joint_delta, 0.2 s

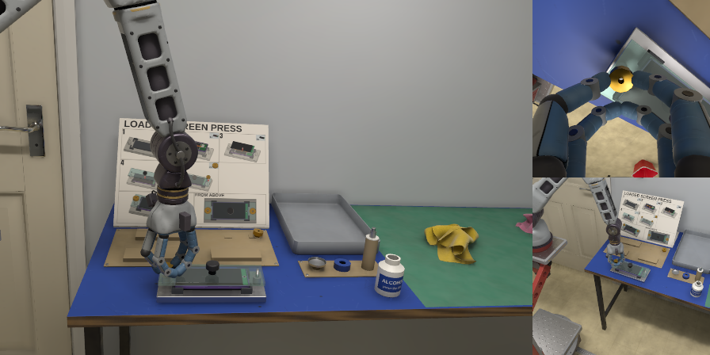R joints 73 41 124 1 16 -19, 374 -426 59, 0 0 -100, 58 -82 0, 20, tips 18 -18 146, 18 18 146, -18 5 142, -18 -6 142. Torso joints 487. Base. Camera -488 -453 540, 94 -17 -31, -15 -99 8

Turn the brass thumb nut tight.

R500496514496494809485t500517492i500475489m500487493r500513493 B500500500
